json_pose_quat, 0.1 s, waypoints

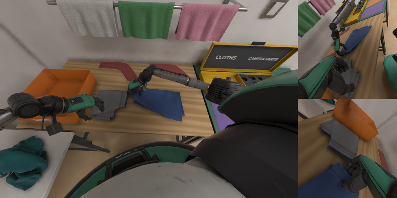R 488 -103 16, -4 -6 -100, 49 87 -8, 31, tips 15 23 124, 21 69 125, 4 68 125, -13 69 121, -28 71 109. L 359 127 140, 0 0 -100, -41 91 0, 47, tips 15 -16 125, 21 -78 126, 4 -78 125, -12 -79 122, -27 -81 109. Base. Head -22 54. Camera 86 -27 573, 50 -22 -84, -37 -93 2
{"right": {"position": [0.488, -0.103, 0.016], "rotation": [0.013, -0.255, -0.966, 0.036], "gripper": 0.031, "thumb": [0.015, 0.023, 0.124], "index": [0.021, 0.069, 0.125], "middle": [0.004, 0.068, 0.125], "ring": [-0.013, 0.069, 0.121], "little": [-0.028, 0.071, 0.109]}, "left": {"position": [0.359, 0.127, 0.140], "rotation": [0.001, -0.211, 0.977, 0.001], "gripper": 0.047, "thumb": [0.015, -0.016, 0.125], "index": [0.021, -0.078, 0.126], "middle": [0.004, -0.078, 0.125], "ring": [-0.012, -0.079, 0.122], "little": [-0.027, -0.081, 0.109]}, "base": [0.000, 0.000, 0.000], "head": [-0.380, 0.950]}

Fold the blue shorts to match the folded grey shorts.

{"right": {"position": [0.488, -0.103, 0.013], "gripper": 0.011, "thumb": [0.015, 0.029, 0.125], "index": [0.021, 0.063, 0.125], "middle": [0.004, 0.062, 0.125], "ring": [-0.013, 0.063, 0.121], "little": [-0.028, 0.065, 0.109]}, "left": {"position": [0.360, 0.127, 0.140], "gripper": 0.046, "little": [-0.027, -0.080, 0.109]}, "head": [-0.375, 0.950]}
